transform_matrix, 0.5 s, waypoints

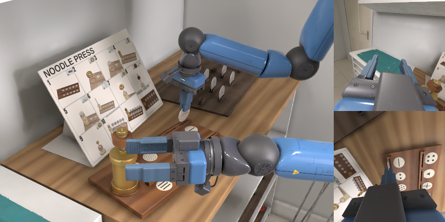R 506 -176 95, 5 -8 -99, -86 50 -9, 1. L 533 337 268, 97 25 0, 25 -97 0, 64. Base. Camera 384 842 670, 15 -85 -50, -98 -18 1
right matrix: -0.504 -0.862 0.054 0.506 -0.862 0.499 -0.085 -0.176 0.046 -0.089 -0.995 0.095; gripper: 0.001
left matrix: 0.001 0.251 0.968 0.533 -0.003 -0.968 0.251 0.337 1.000 -0.003 0.000 0.268; gripper: 0.064
base: 0.000 0.000 0.000

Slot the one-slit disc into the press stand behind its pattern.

right matrix: -0.504 -0.862 0.054 0.505 -0.862 0.499 -0.084 -0.173 0.046 -0.089 -0.995 0.089; gripper: 0.000
left matrix: 0.001 0.251 0.968 0.533 -0.003 -0.968 0.251 0.336 1.000 -0.003 0.000 0.268
